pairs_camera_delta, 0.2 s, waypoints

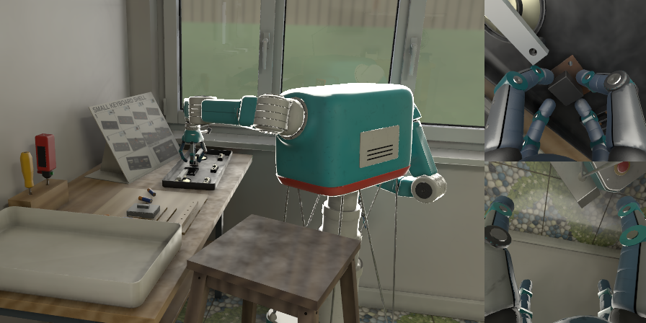R 424 232 1839, -3 97 25, -73 -20 66, 126, tips 0 -73 123, 72 0 123, 0 72 123, -72 0 123. L -200 -8 1875, -3 96 28, 100 2 4, 38, tips 0 25 123, 26 0 123, 0 -26 123, -26 0 124. Base. Camera 1291, 3 -96 -29

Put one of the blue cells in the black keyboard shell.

R: position x=+0 y=+0 z=+0 | L: position x=+0 y=-14 z=-4 grip=+1 thumb thumb_x=+0 thumb_y=+0 thumb_z=+0 index index_x=+0 index_y=+0 index_z=+0 middle middle_x=+0 middle_y=+0 middle_z=+0 ring ring_x=+0 ring_y=+0 ring_z=+0 | base forward=+0 left=+0 turn_left=+0.0
